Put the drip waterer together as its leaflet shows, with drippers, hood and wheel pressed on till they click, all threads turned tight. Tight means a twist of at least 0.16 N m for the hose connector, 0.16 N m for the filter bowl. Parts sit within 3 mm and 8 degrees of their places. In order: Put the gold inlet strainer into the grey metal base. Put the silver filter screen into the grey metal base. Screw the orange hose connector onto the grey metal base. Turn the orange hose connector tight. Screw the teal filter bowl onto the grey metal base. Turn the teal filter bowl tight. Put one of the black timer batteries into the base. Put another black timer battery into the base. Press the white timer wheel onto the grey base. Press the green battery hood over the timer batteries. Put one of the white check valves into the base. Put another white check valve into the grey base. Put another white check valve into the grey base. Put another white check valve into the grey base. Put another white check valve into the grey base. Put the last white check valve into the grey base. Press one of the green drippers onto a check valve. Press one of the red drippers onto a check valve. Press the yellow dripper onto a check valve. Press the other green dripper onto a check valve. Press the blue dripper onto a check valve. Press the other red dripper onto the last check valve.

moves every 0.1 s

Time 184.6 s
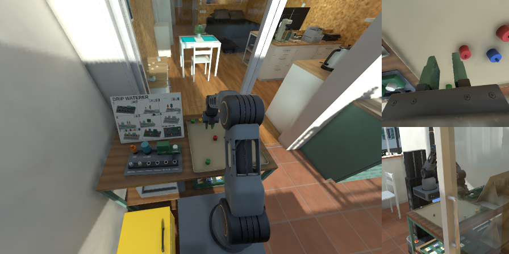C547 R533652394500600499600500500026e534558320 E493547

R558508534
R557509533
R551511530500501500500
R542512525
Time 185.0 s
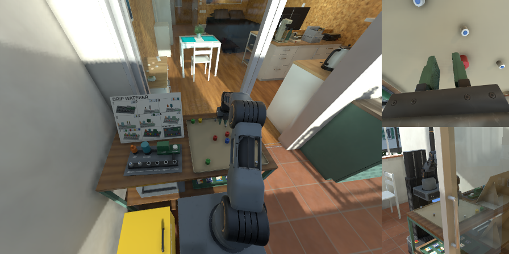C547 R554655406500600500600500499026e544569329 E493547

R531513519
R522513513
R512511508
R505508504
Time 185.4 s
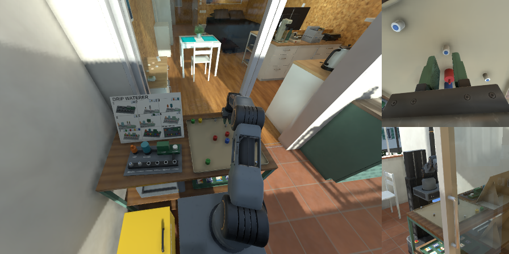C547 R565661412500600500600500499026e549579334 E493547

hold
hold
R500500500
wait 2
R500506500
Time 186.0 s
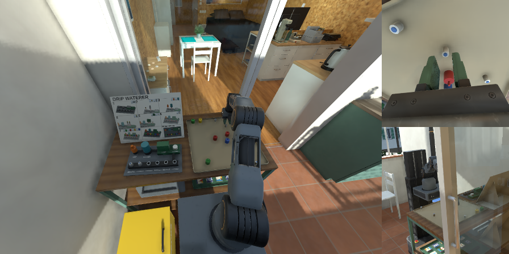C547 R565662412500600500600500499026e550579335 E493547

R500511500
R500516500500501500500
R500516500
R500513500
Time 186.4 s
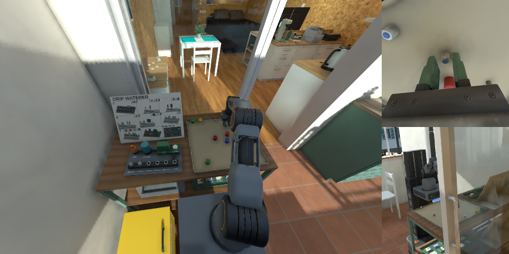C547 R565667412500600500600500498026e550582336 E493547

R500508500
R500504500
hold
hold
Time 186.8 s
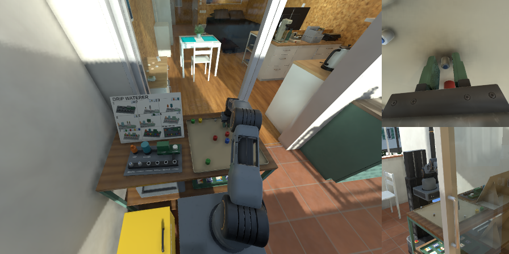C547 R565670412500600500600500498026e550583337 E493547

hold
hold
R500500500500500500474
hold
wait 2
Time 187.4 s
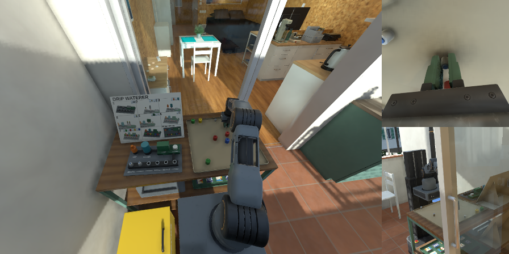C547 R565670412500600500600500498013e550583337 E493547

hold
hold
R498495498
R494487496
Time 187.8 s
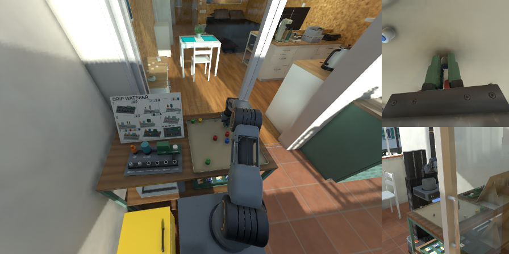C547 R564668411500600500600500498012e550583336 E493547

R483482490
R469483480500499500500
R455483472
R447485467500499500500
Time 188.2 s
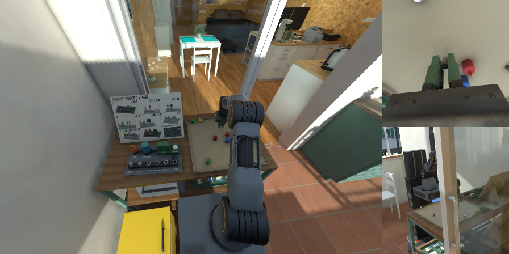C547 R552662404500600501600500499012e543570330 E493547

R442486464
R442488463499499500500
R442489464
R442489464499499501500
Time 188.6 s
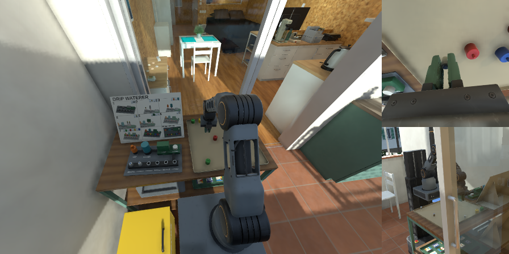C547 R527656389501600501600499500012e532557319 E493547

R441489463
R441489463499499501500
R442490464
R442490464500499500500
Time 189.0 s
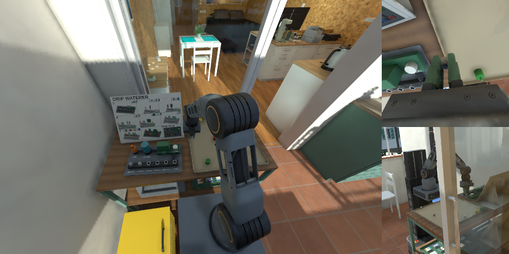C547 R498651371500600500600500501012e523550308 E493547

R441489463500498500500
R441489464
R441491464499499501500
R441493464
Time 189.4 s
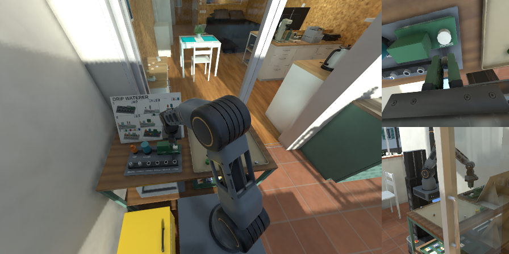C547 R476647358501600500600499503012e514548300 E493547

R440497463499499501500
R440502463
R444509466500499501500
R454517472
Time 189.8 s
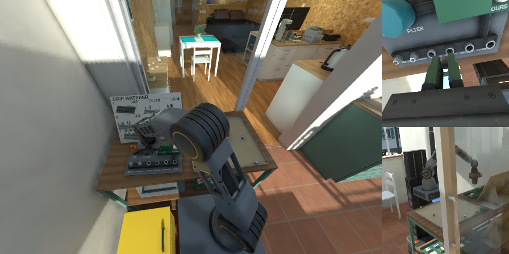C547 R449649341500600500600500505013e504550295 E493547

R468523481
R481524490499499500500
R491521495
R496514498
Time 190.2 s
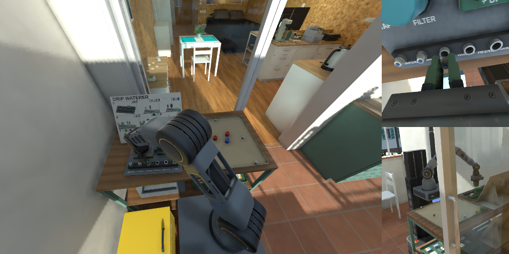C547 R442657336501600500600499506013e496555296 E493547

R499508499
hold
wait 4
R500501501
R500503501501500501500
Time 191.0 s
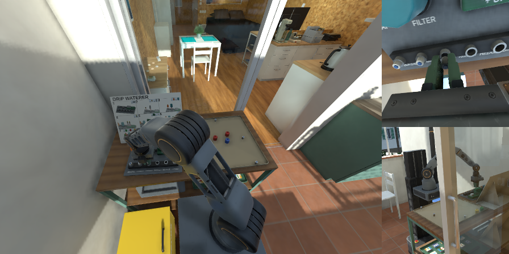C547 R441659336500600500600500506013e495556297 E493547

R500505500
R500506499
R500506500
R500506500
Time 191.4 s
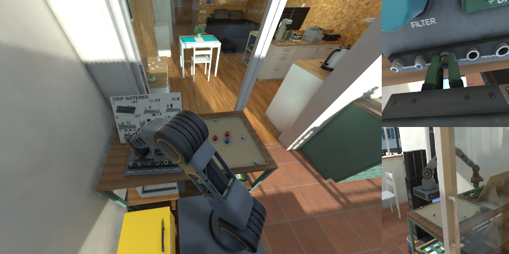C547 R441662336500600500600500506013e494557297 E493547

R500505500
R500505500
R500505500
R500504500
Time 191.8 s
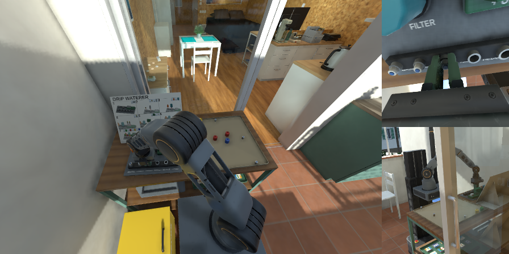C547 R441664336499600501600500506013e493558298 E493547

R500500500
hold
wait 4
R500500500500500500513
hold
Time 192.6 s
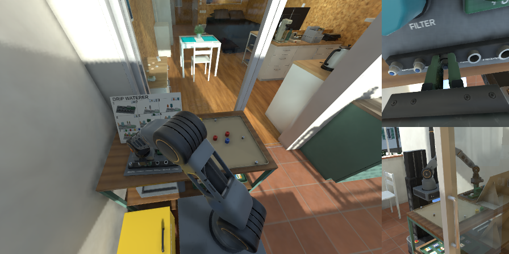C547 R441664336500600500600500506013e493558298 E493547

hold
hold
hold
hold
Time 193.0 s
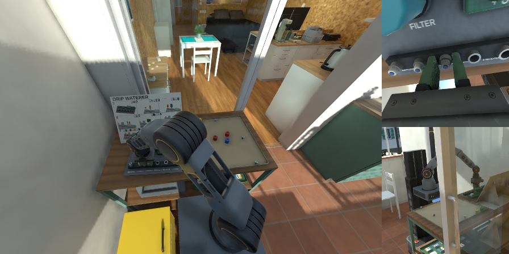C547 R441664336500600500600500506026e493558298 E493547

R501495501
R503485501
R514480505
R530481510
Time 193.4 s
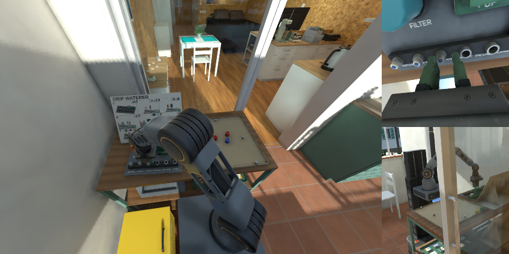C547 R444659337499600501600500506026e497555297 E493547

R546485515
R556490519
R560495521500499499500
R562498521
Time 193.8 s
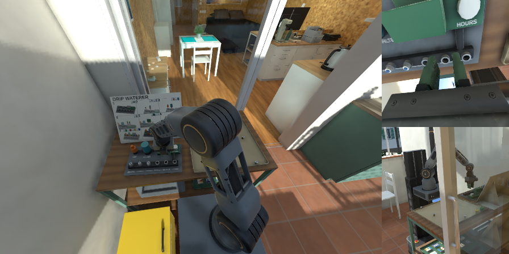C547 R470654346499600500600500506026e509548296 E493547

R563500521
R563501521500499500500
R562502521
R561503521
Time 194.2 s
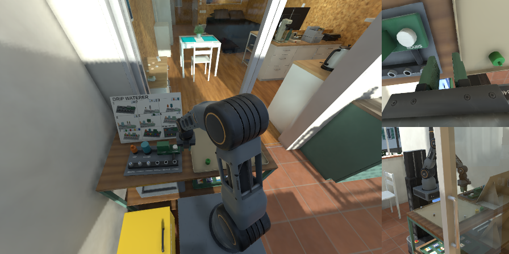C547 R497654354499600500600501507026e521545298 E493547

R563503521
R563503521500499498500
R562502521
R563503522
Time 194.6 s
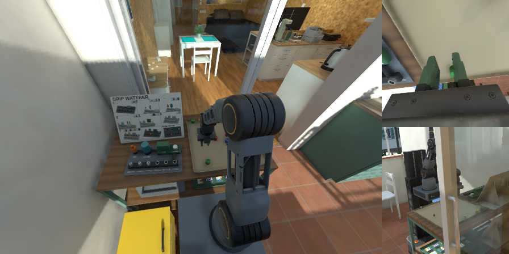C547 R524655363499600500600501508026e531546302 E493547

R562503522
R562503522501499499500
R563503521
R563503521500499499500
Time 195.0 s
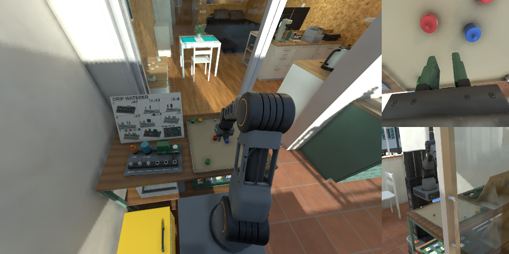C547 R551656372499600500600501509026e541549308 E493547

R563504522
R562505522
R558505520500499499500
R551505518
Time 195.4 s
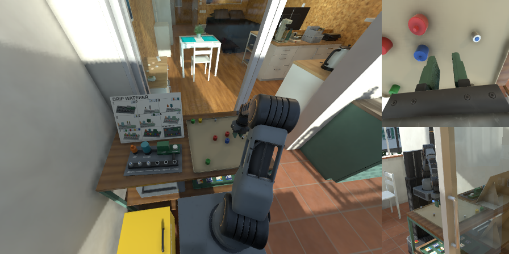C547 R573658379499600500599501510026e552556315 E493547

R540506514
R531507511
R520506507
R511505505
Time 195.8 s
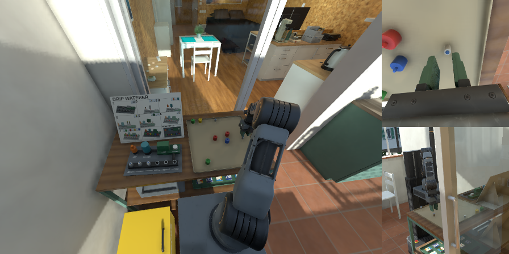C547 R587661384500600500599500511026e559562319 E493547

R505504502
R502502501
hold
hold
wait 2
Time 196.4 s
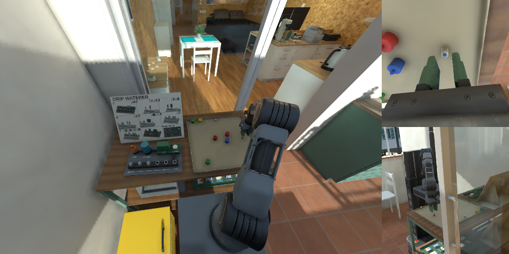C547 R589662384500600500599500511026e560563320 E493547

R500505500
R499511500
R499516500
R500517500
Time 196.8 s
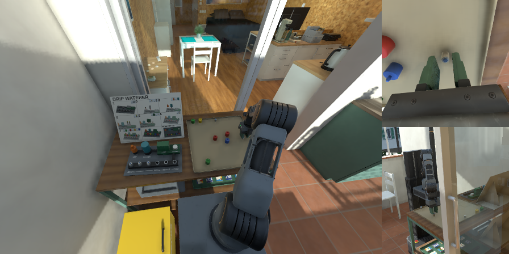C547 R588667384500600500599500511026e561565322 E493547

R500513500
R500508500
hold
hold
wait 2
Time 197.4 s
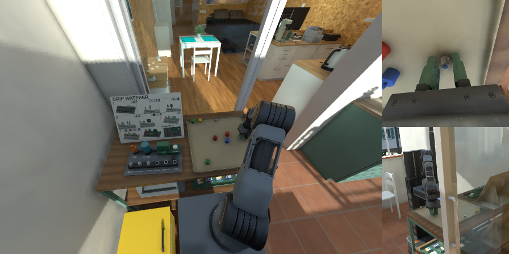C547 R588670384500600500599500511026e561567323 E493547

hold
R500500500500500500474
hold
hold
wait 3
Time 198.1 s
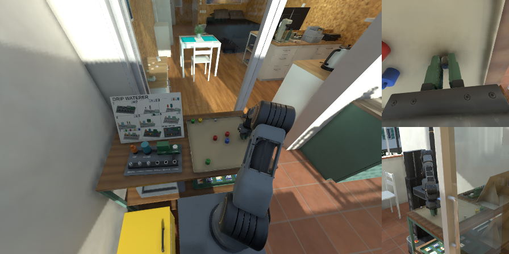C547 R588670384500600500599500511013e561567323 E493547

hold
hold
R499495500
R497485499
R487477495
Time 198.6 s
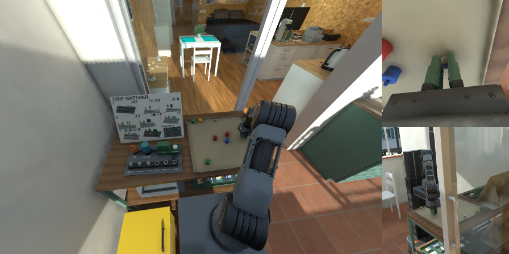C547 R588667384500600500599500511013e560565322 E493547

R472474490
R457477485
R446483480
R440490478500501501500
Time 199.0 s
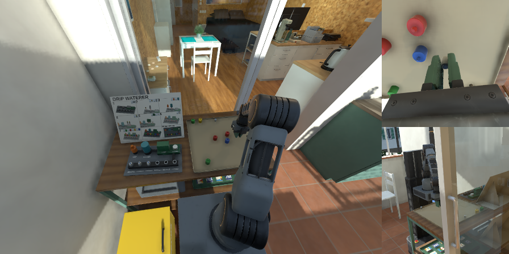C547 R571657378501600500599499510013e551555314 E493547

R437494477
R437496477
R436498477499501501500
R437500477
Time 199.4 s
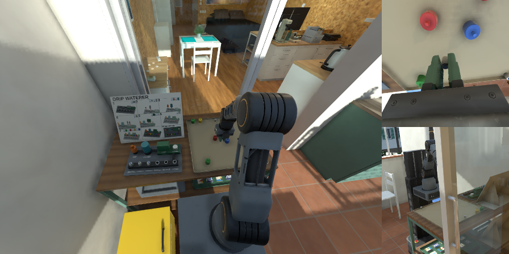C547 R547655370501600501600499509013e539548306 E493547

R436501477
R436500477
R437500477500501501500
R437500477
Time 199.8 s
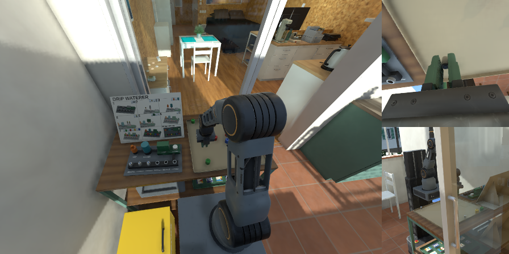C547 R516655359500600500600500508013e529545300 E493547

R436500477
R436500478
R436500477500501501500
R437501477
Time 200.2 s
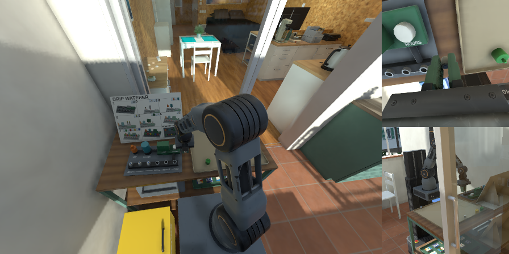C547 R489655349501600501600499507013e519545297 E493547

R437502477
R441503479499501501500
R447503482
R458504486
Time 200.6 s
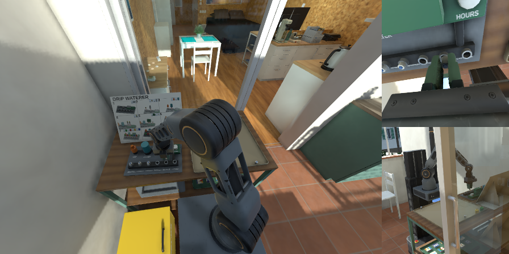C547 R467656341500600500600500506013e508548295 E493547

R468505489
R479506492
R488505496
R494504498
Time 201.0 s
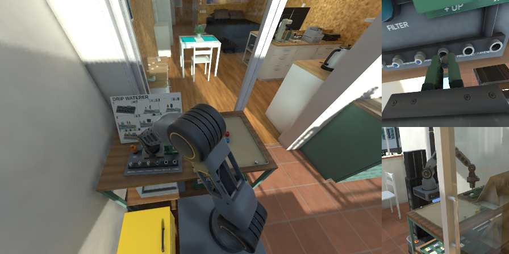C547 R455658337500600500600500506013e502551296 E493547

hold
hold
hold
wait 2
R500501501
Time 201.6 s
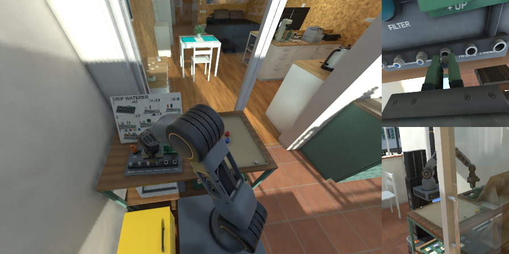C547 R453659337500600500600500506013e502552296 E493547

R500503501500500499500
R500505501
R500506500
R501506500
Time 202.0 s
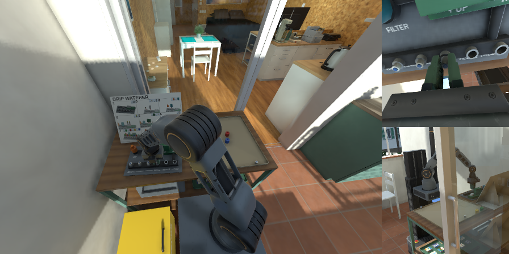C547 R453661337501600500600499506013e500553297 E493547

R501506500
R500505500
R500505500
R500506500
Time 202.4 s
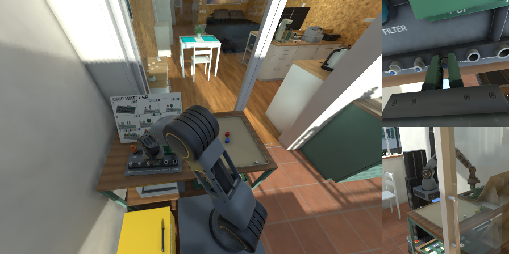C547 R453663337501600500600499506013e499554297 E493547

R500505500
R500503500
hold
hold
R500500500
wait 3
R500500500500500500513
hold
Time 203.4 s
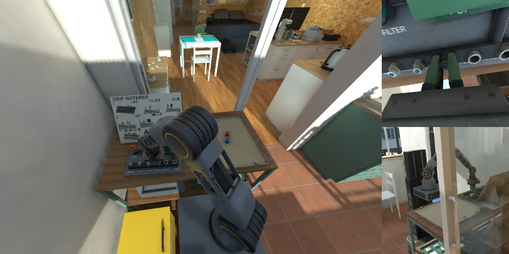C547 R453664337501600500600499506013e499554298 E493547

hold
hold
hold
hold
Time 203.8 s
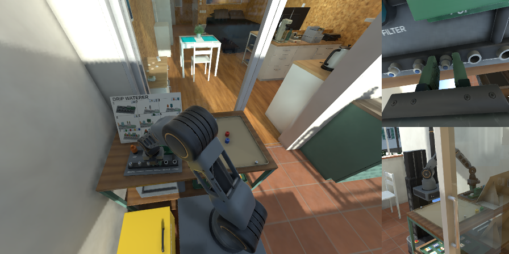C547 R453664337501600500600499506026e499554298 E493547

R500498500
R501489500
R504478503
R513470512
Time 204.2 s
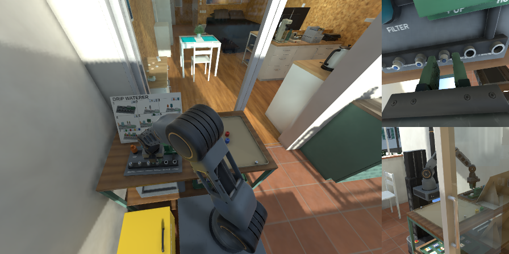C547 R455658338501600500600499506026e501552296 E493547

R524467522
R537474534
R546485543500499500500
R550495548
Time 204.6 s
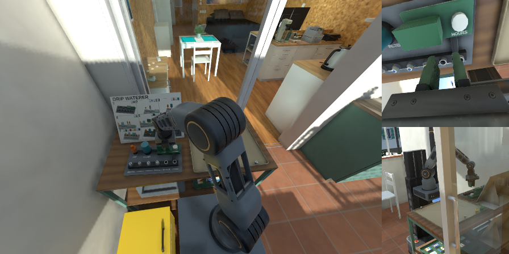C547 R469648351500600500600500506026e511548298 E493547

R550501548
R549504547500499499500
R550506547
R551508548
